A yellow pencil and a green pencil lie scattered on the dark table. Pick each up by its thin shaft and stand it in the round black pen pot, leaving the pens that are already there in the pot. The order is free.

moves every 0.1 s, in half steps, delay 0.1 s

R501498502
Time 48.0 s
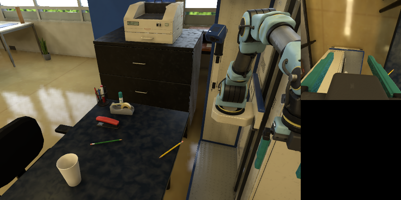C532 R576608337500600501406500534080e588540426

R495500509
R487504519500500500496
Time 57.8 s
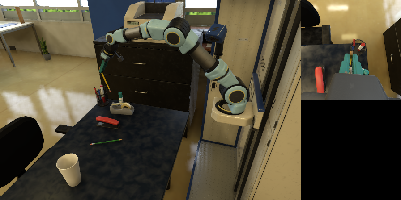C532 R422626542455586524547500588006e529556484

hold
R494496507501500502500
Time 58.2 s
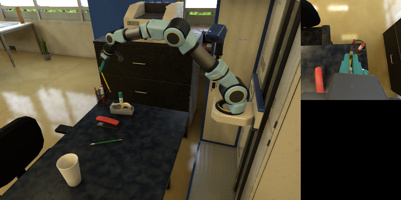C532 R422626542454586524547500588006e529557484

R469490543508510514500
R464488556511514519500
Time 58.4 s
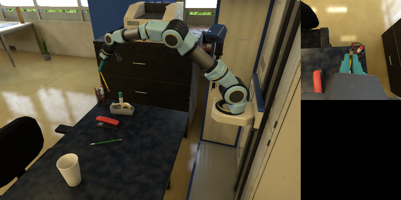C532 R419626546453584526548500587006e527559485

R457488561514518522500
R457490556514516522500
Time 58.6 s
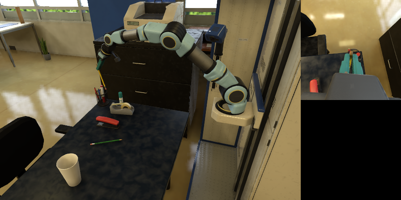C532 R416625550450581530551500586006e525562486

R463498545513514520500
R474516536512512517500
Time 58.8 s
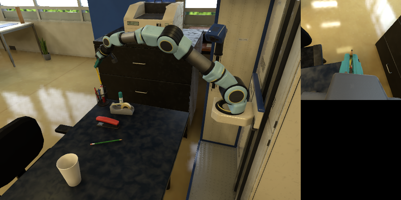C532 R410624558445574539558500581006e521565487

R483534521509508511500
R492546510505504506500
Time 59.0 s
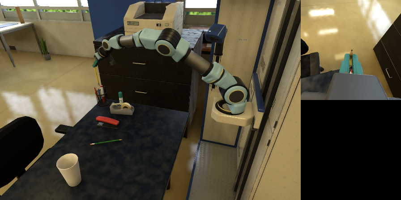C532 R407626562443569545562500578006e519569486

R499550503
R502554499
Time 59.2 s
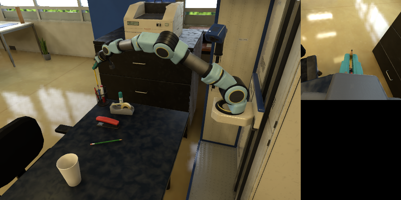C532 R406631563442566547563500577006e517571485

R502554499
R501556502499500498500
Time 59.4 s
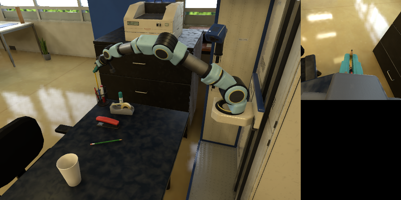C532 R406637563442566547563500577006e516572485

R499560503498500495500
R495558504495500494500
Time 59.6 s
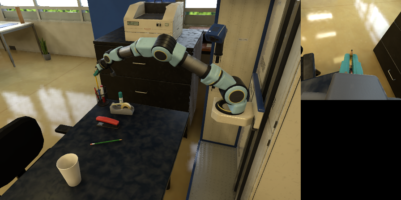C532 R406641563442566548563500577006e515575486

R494552505495500494500
R494542505496500495500
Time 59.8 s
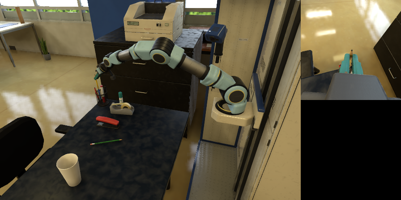C532 R405650564444569546564500577006e513579487

R496538502498500495500
R498528501498500496500
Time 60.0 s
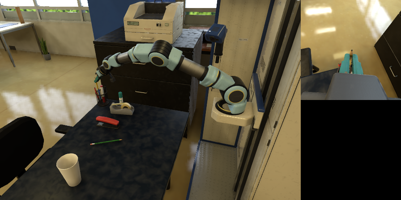C532 R405655564446571545564500577006e511582489

R500520500
R502510499
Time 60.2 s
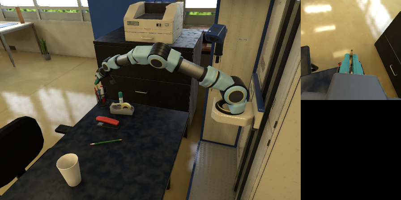C532 R404658564447572545564499577006e510585489

R502502499
hold
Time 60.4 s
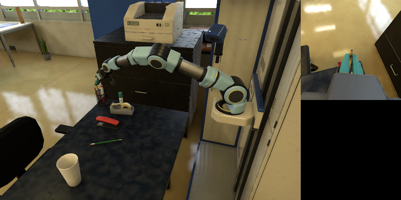C532 R404660564447572545564499577006e510585490

hold
R501498502500500500514
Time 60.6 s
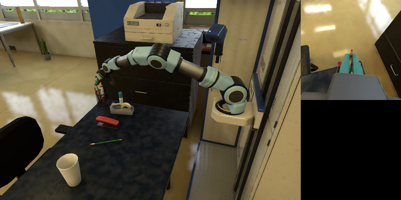C532 R404660564447572545564499577006e510585490

hold
R502498499
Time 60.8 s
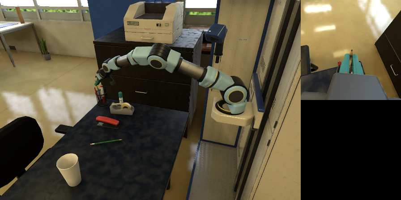C532 R404660564447572545564499577006e510585490

hold
hold
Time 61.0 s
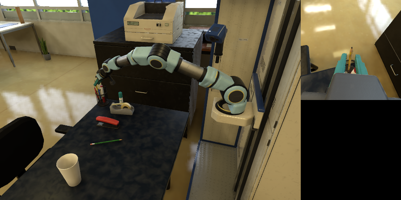C532 R404660565447572545564499577019e510585490

hold
R504494498
R508490494
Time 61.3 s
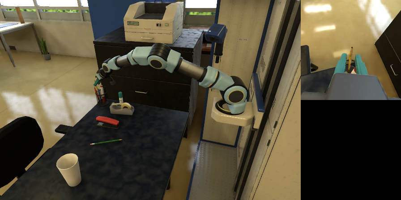C532 R404660564447572545564499577020e510585490

R511484491
R513480490
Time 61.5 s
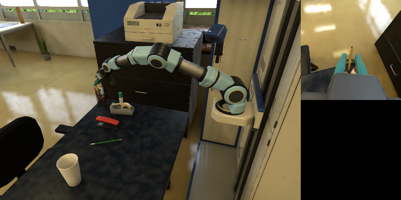C532 R405659564447572545564499577020e510584489

R515470485
R521464478497504499500
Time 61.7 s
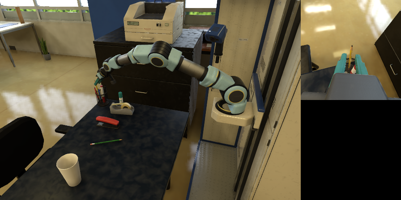C532 R406657563447572545564499577020e511582488

R524462465496514495500
R525470454491524491500
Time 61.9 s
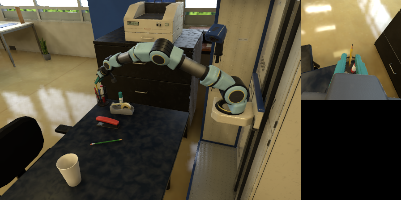C532 R408653560447572545564499577020e513578485

R525480447489530490500
R525486449489534490500
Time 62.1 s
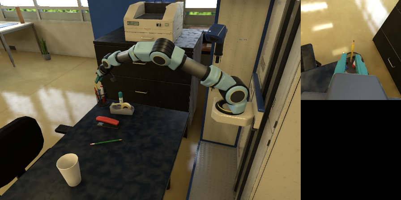C532 R411650555454575547570499571020e513577479

R522492446486536489500
R522498446484534489500
